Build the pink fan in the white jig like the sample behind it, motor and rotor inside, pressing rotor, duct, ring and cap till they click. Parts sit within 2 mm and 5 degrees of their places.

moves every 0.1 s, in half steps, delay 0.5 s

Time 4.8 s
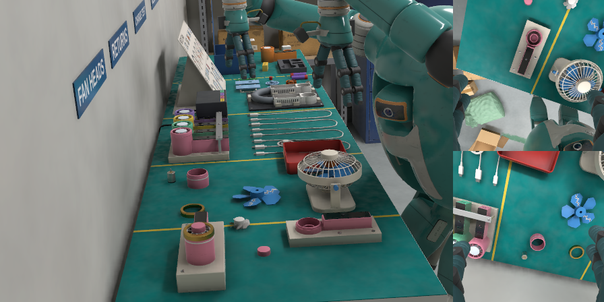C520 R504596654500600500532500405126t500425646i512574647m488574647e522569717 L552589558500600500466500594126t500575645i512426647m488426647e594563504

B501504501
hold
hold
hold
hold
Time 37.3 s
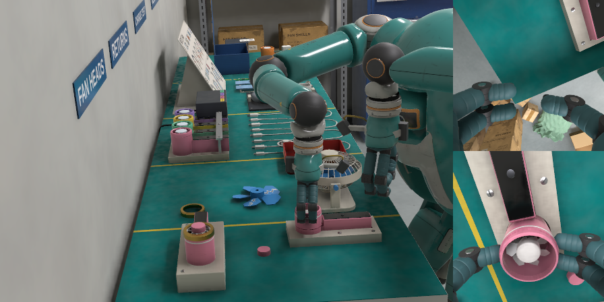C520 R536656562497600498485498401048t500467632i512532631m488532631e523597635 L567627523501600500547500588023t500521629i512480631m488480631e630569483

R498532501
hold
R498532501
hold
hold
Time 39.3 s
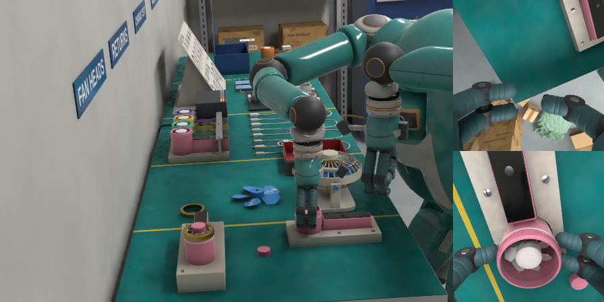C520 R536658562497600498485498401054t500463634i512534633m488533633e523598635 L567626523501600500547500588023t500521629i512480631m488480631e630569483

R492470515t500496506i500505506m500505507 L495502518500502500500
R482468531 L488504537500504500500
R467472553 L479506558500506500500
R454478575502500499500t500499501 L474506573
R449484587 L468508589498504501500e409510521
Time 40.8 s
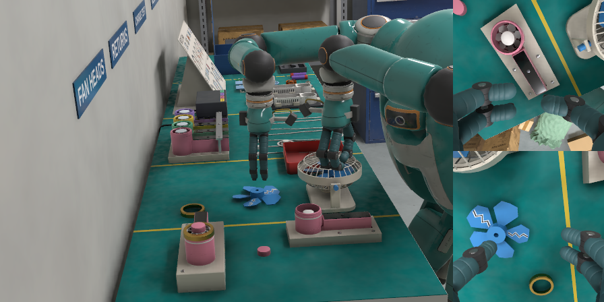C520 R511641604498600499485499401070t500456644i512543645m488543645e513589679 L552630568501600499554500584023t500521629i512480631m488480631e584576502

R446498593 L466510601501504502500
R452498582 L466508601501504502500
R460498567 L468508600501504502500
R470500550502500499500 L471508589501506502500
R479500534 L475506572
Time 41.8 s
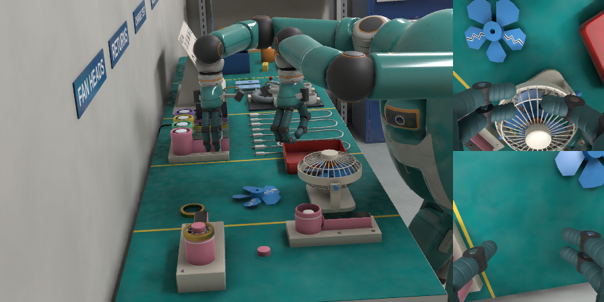C520 R486639647501600501485501401070t500456644i512543645m488543645e523584711 L534634622500600499561500579023t500521629i512480631m488480631e557578551

R500500500 L502502499
hold
B499497496
B499491490
B498485484
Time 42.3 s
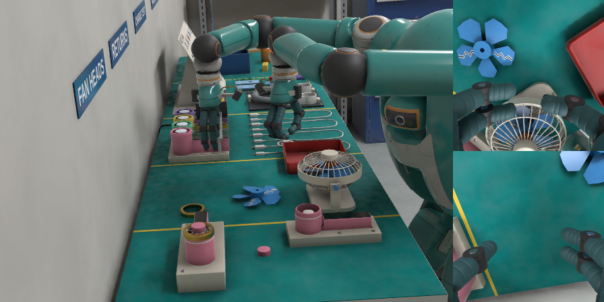C520 R486639648501600501485501401070t500456644i512543645m488543645e523584712 L532635627500600500563500578023t500521629i512480631m488480631e556578557

B496480478
B495475472
B495472467
B494469464
L499500501 B494467462
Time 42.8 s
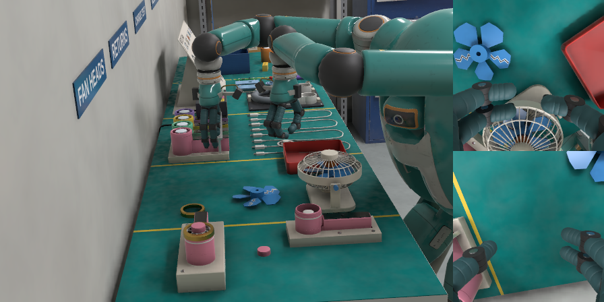C520 R486639655500600501482501402070t500456644i512543645m488543645e525584718 L532635633500600500565500576023t500521629i512480631m488480631e553579562

B493465461
B493465460
B494467462
B494470464
B495472468
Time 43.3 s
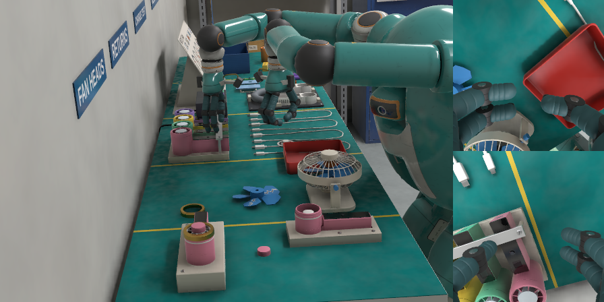C520 R489639689501600501470501405070t500456644i512543645m488543645e535584747 L531635662500600500574500568023t500521629i512480631m488480631e544579588

B496476472
B496481478
B497486484
B499492491
hold
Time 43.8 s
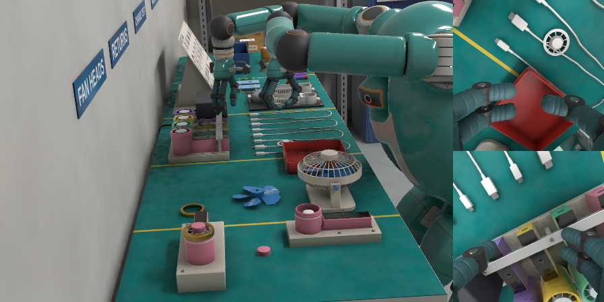C520 R497639727501600501456501410070t500456644i512543645m488543645e551584777 L535635694500600500583500556023t500521629i512480631m488480631e537579619

hold
hold
hold
hold
hold
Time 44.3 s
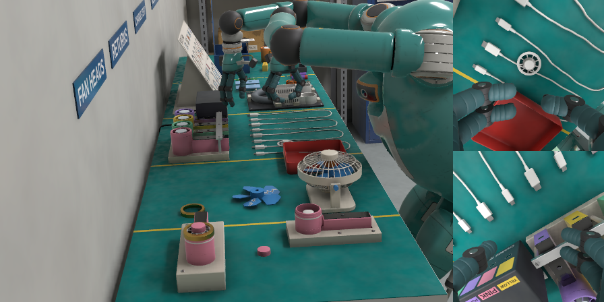C520 R501639741501600500452501412070t500456644i512543645m488543645e558584788 L538635706500600500586500552023t500521629i512480631m488480631e536578631

hold
L500516500
L500534500
L500554500
L499566502
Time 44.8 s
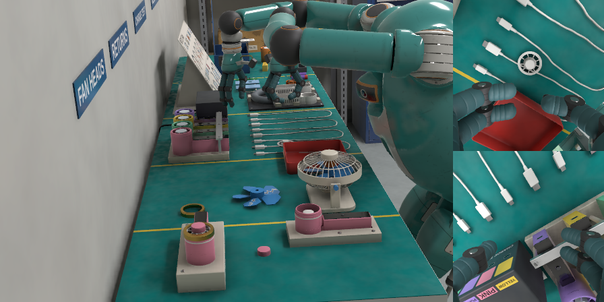C520 R501639741501600501452501412070t500456644i512543645m488543645e558584788 L538635705500600500585500552023t500521629i512480631m488480631e536579631

L499568502
L499562502
L500550500
L500534500
L500516500
L500506500
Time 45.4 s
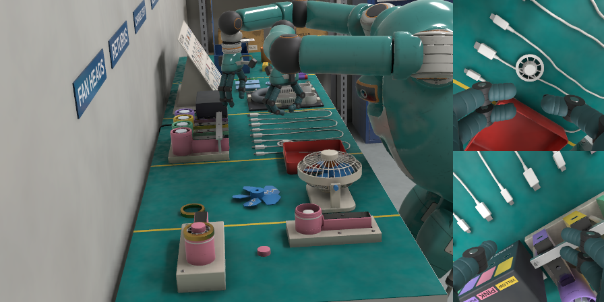C520 R501639741501600501452501412070t500456644i512543645m488543645e558584788 L538648706500600500586500552023t500521629i512480631m488480631e535587631

hold
hold
L500512504
L501526507
L502538505
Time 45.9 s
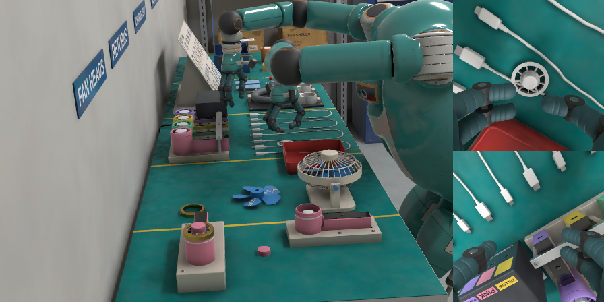C520 R501639741501600501452501412070t500456644i512543645m488543645e558584788 L538657706500600500586500552023t500521629i512480631m488480631e536591631

L501540503
L502530501
L500516500
hold
L500502500
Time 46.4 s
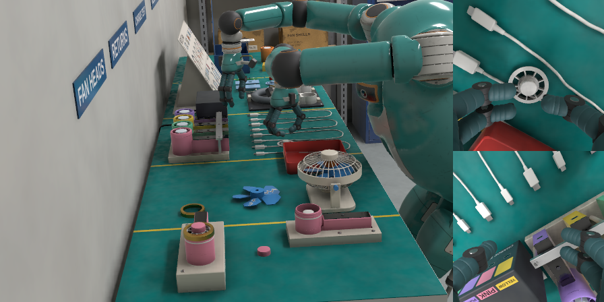C520 R501639741501600501452501412070t500456644i512543645m488543645e558584788 L538662707500600500586500552023t500521629i512480631m488480631e536594633

Lt500497500i500504500m500504500
Lt500496500i500505500m500505500
Li500505500m500505500
Lt500496500i500505500m500505500
Lt500497500i500505500m500505500
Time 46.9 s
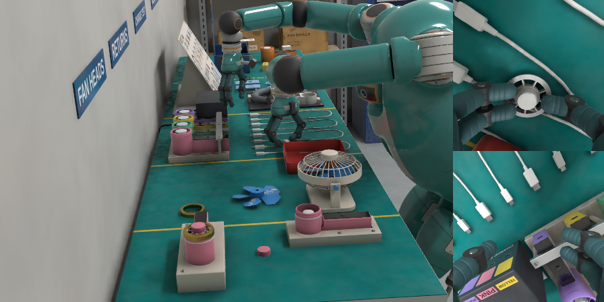C520 R501639741501600501452501412070t500456644i512543645m488543645e558584788 L538667707500600500586500552023t500521629i512480631m488481631e537596633

Lt500497500i500505500m500505500
Lt500501500i500501500m500501500
Lt500499498i500501498m500502498
Lt500496497i500502498m500503498
Lt500495497i500503498m500503498
Lt500495498i500504499m500504498
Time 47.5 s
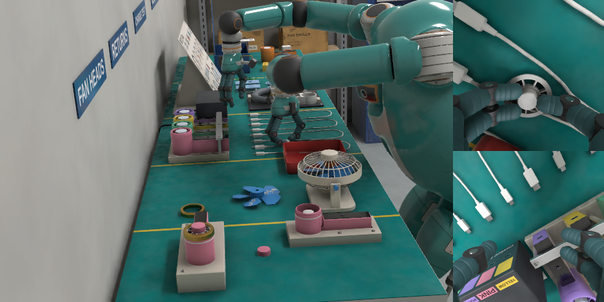C520 R501639741501600501452501412070t500456644i512543645m488543645e558584788 L538667707500600500586500552013t500517630i512487631m488487631e537596633

hold
hold
Li500504498
Lt500497499i500503499m500503499
hold
hold
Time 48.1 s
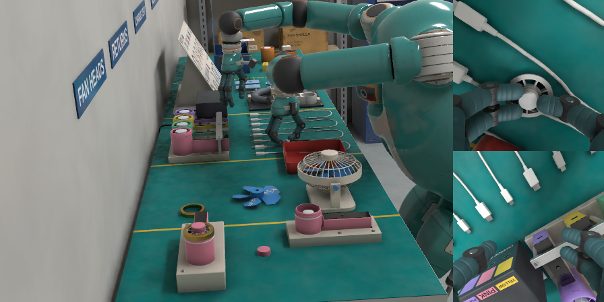C520 R501639741501600501452501412070t500456644i512543645m488543645e558584788 L538667707500600500586500552012t500516629i512487631m488487631e537596633

L500492500m500503498
L501480498
L499462493500492500500
L501448482500484500500
L502438460500482500500
L502434435498482499500
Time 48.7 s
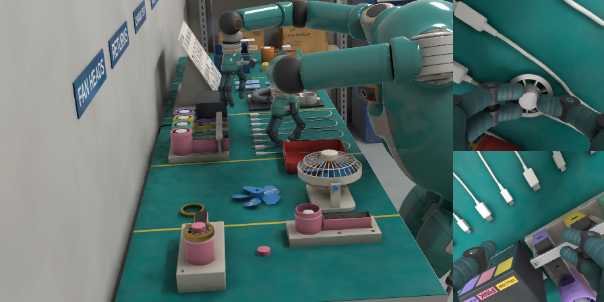C520 R501639741501600501452501412070t500456644i512543645m488543645e558584788 L538667707500600500586500552012t500517629i512487631m488487631e537596633

L501438419498482499500
L503446408500482500500i500504498m500504498
L504452402500482500500t500496498
L505460400499482497500i500504497
L504466397499482497500
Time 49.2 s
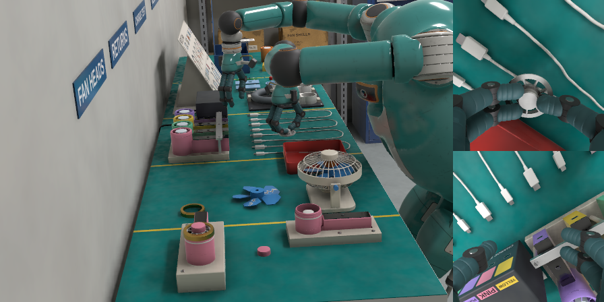C520 R501639741501600501452501412070t500456644i512543645m488543645e558584788 L538654700500600500579500561012t500517629i512487631m488487631e534588624

L502470396498482499500
L503472395498482499500
L505474395498482499500
L503478395498482499500
L503482395498482499500
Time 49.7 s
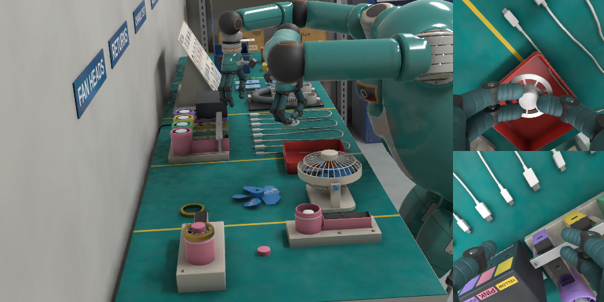C520 R501639741501600501452501412070t500456644i512543645m488543645e558584788 L539640674500600501567500574012t500516629i512487631m488487631e533581596

L504486393498482499500t500497499i500504498
L504486393500482500500i500503498e577478401
L504488393500482500500e587474409
L504492393498482499500
L504496393499482497500
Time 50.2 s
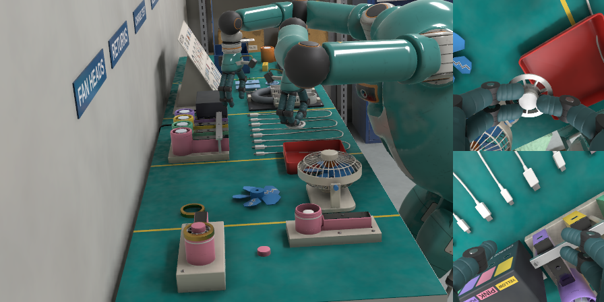C520 R501639741501600501452501412070t500456644i512543645m488543645e558584788 L540633645500600500553500585012t500516629i512487631m488487631e544577567

L504498393500482500500
L505502391500482500500
L504504393500482500500
L503510392498482499500
L503518395498482499500
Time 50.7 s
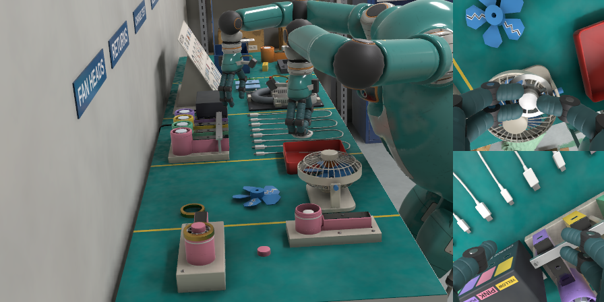C520 R501639741501600501452501412070t500456644i512543645m488543645e558584788 L541630615500600500538500593012t500517629i512487631m488487631e569571542

L504528397500482500500
L504536402500482500500
L503544420500482500500
L501550444499482502500
L499546468499482502500
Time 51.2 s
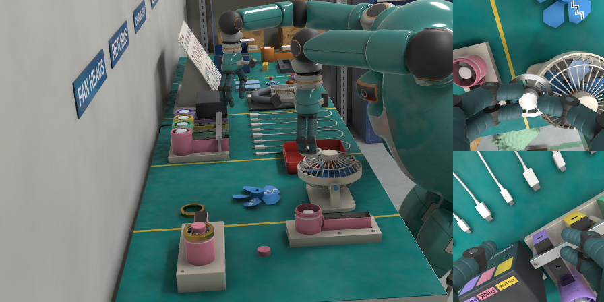C520 R501639741501600501452501412070t500456644i512543645m488543645e558584788 L542631584501600500521500598012t500517629i512487631m488487631e597565532

L499536486498482499500
L500520496
hold
L500500500499500502500
hold
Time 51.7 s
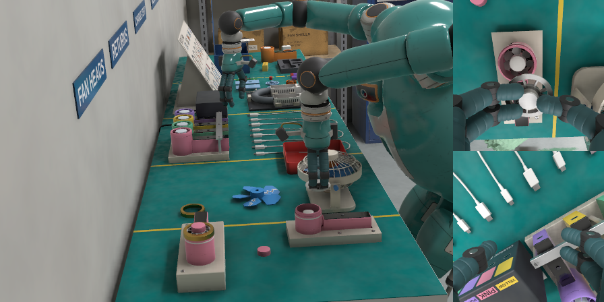C520 R501639741501600501452501412070t500456644i512543645m488543645e558584788 L543643563501600500504500600012t500517629i512487631m488487631e607562532

hold
L487502499
L475506500
L473510499
L479510497
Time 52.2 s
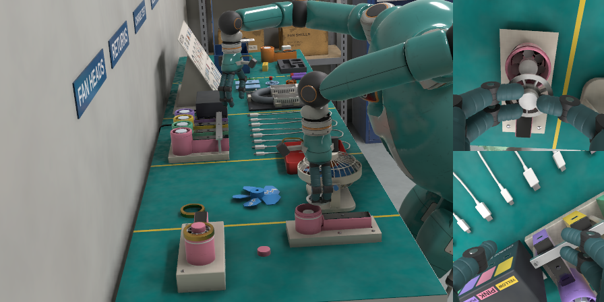C520 R501639741501600501452501412070t500456644i512543645m488543645e558584788 L543647562500600500498500600012t500517629i512487631m488487631e606563531

L488510498
L496510500
L500510500
L500510500
L500510500
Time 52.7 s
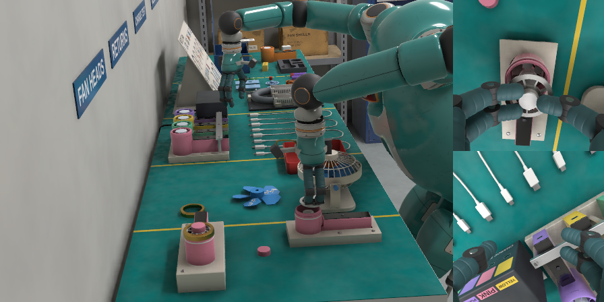C520 R501639741501600501452501412070t500456644i512543645m488543645e558584788 L538648561501600500498500600012t500517629i512487631m488487631e602566531

L500508500
L502506501i500504498m500505497
hold
hold
L500504500
